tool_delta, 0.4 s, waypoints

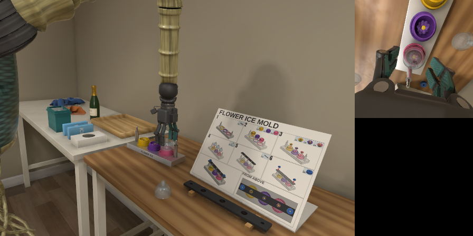R -30 353 982, 1 100 1, 65 -1 76, 76. Base. Camera 451, 1 25 97, 100 -6 0

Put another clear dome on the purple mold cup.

R465458456 B500500500
